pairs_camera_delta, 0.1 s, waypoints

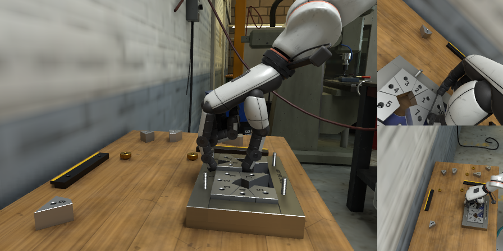R 78 72 564, -1 97 24, -99 -4 10, 27, tips 21 33 177, 22 98 178, 9 64 89, -15 61 79, -31 59 72. Base. Camera 243, 1 -98 -20

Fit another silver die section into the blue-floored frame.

position x=+0 y=-2 z=-1 rotation rx=-0.8 ry=-0.2 rz=+0.0 grip=+1 thumb thumb_x=+0 thumb_y=-2 thumb_z=+0 index index_x=+0 index_y=+1 index_z=+0 middle middle_x=+0 middle_y=+0 middle_z=+1 ring ring_x=+0 ring_y=+0 ring_z=+0 little little_x=+1 little_y=-1 little_z=+1 | base forward=+0 left=+0 turn_left=+0.0
